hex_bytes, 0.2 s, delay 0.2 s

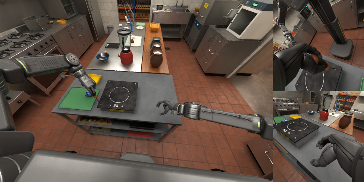R 152 547 275, -52 85 -8, -15 -1 99, 44, tips 12 11 104, 20 67 105, 5 68 105, -8 34 55, -18 33 50. L -292 466 360, -1 100 0, -77 -1 63, 24, tips 14 -20 104, 20 -54 105, 6 -58 105, -9 -36 47, -18 -35 43. Base. Head 6 52. Camera 720, 0 78 62, 100 0 0

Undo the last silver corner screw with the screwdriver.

8008008008008008007348008008008008008008008008008008008008008008007D17D2805800807513E2C800800800800800800800800800800800800800800800800800800800800
